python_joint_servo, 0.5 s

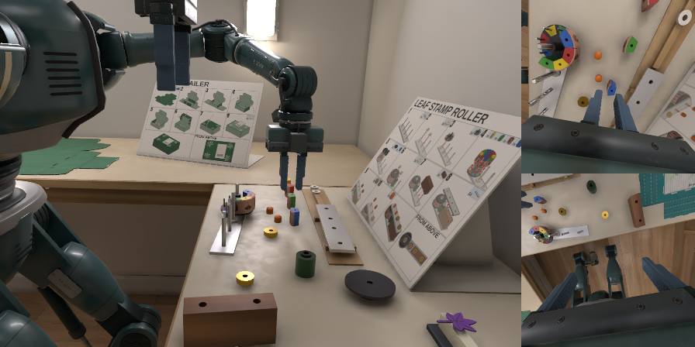R joints 125 46 -91 122 -57 97 -102, 317 -153 305, 0 0 -100, 0 -100 0, 110. L joints 100 19 -111 81 -77 73 -26, 513 72 88, 0 -1 -100, 100 9 0, 21. Torso joints 340. Base. Camera 410 -676 328, 5 96 -28, 100 -4 3
right.servo_j([2.175, 0.807, -1.589, 2.132, -0.992, 1.698, -1.782])
right.gripper.move(0.110)
left.servo_j([1.737, 0.326, -1.946, 1.412, -1.351, 1.277, -0.461])
left.gripper.move(0.021)
torso.move(0.340)
base.move(0.000, 0.000, 0.000)

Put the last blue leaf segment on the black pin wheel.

left.servo_j([1.703, 0.300, -1.950, 1.366, -1.373, 1.254, -0.525])
